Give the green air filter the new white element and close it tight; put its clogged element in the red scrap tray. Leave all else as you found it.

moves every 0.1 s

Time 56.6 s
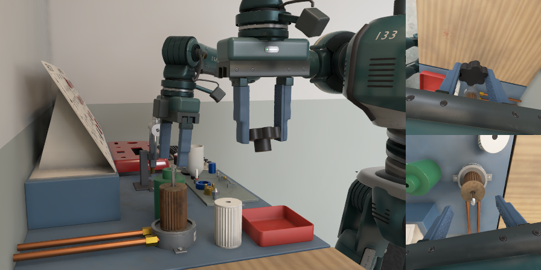C508 R482545443491600496551501414077e523494512 L516521381500600501405501469044e590463370

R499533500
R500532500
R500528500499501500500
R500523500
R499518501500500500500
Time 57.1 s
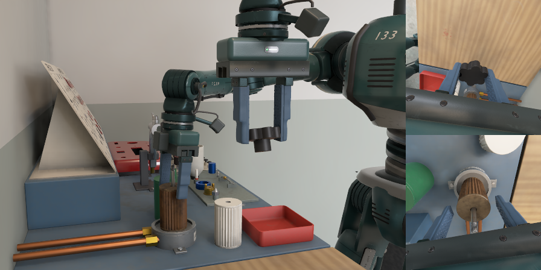C508 R482561443491600495550500413077e524502511 L516521381500600501405501469044e590463370

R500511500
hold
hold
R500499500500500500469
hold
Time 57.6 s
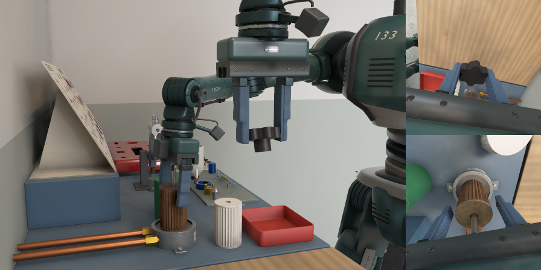C508 R482563443491600495550500414075e525503511 L516521381500600501405501469044e590463370

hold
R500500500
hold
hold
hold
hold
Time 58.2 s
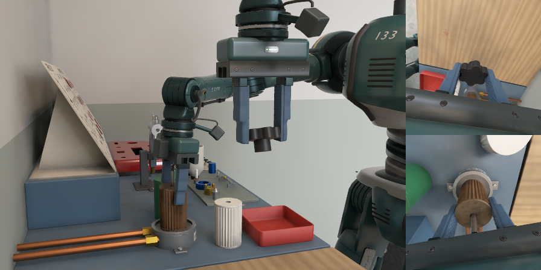C508 R482563443491600495550500414054e525503511 L516521381500600501405501469044e590463370

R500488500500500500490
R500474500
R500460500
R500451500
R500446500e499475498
